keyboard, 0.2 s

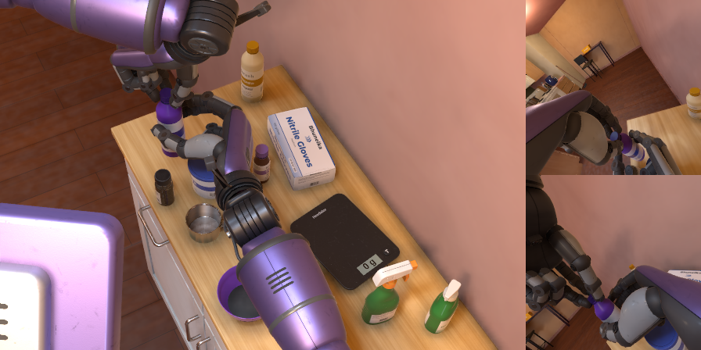R -162 1184 1008, -82 26 52, 54 0 84, 50, tips 27 42 218, 42 119 220, 11 118 220, -17 70 116, -38 69 104. L -167 1105 1011, 0 100 0, 77 1 -64, 16, tips 26 -62 217, 41 -104 219, 10 -105 219, -18 -75 98, -38 -73 89. Camera 1388, 2 81 59, 100 -2 0

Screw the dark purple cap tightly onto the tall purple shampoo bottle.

R> x17 thumb 2 20 -5 index -1 -11 -3 middle 0 -4 -3 ring 0 1 -4 little 1 0 -4 L> x15
